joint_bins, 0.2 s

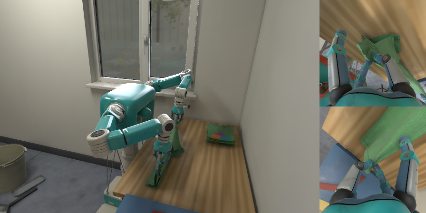R joints 57 85 -38 114 101 -103 40, 385 -388 956, -8 0 -100, 99 8 -8, 1, tips 0 -6 124, 75 0 122, 0 9 124, -75 0 122. L joints 111 36 -83 107 -66 79 94, 350 26 971, -7 -1 -100, 99 8 -8, 0, tips 0 6 124, 76 0 122, 0 -7 124, -76 0 122. Torso joints 370. Base. Camera 624 -1112 1560, -31 87 -38, 94 34 3

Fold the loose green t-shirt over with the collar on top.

128 132 130 132 134 125 130 0 128 128 128 128 128 128 128 128 128 128 128 128 131 129 132 131 133 130 132 0 128 128 128 128 128 128 128 128 128 128 128 128 128 128 128 128
